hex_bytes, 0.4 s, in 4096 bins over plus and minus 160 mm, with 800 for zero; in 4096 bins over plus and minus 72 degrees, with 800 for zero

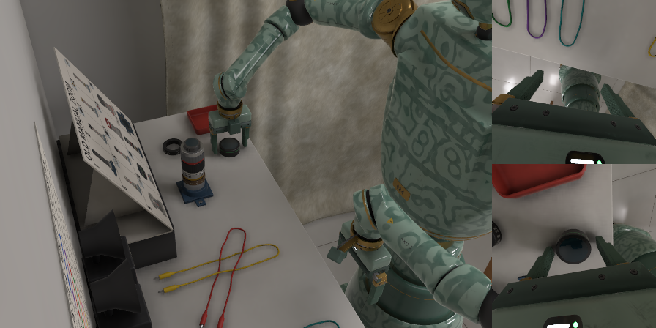R -24 1053 1213, 0 100 0, 93 0 36, 80. L 251 956 693, 0 100 0, -40 0 92, 110. Base. Camera 1874, 1 68 73, 100 -2 0

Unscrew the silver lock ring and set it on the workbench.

7BA7AB6177FF7FF944456800800800800800800000800800800
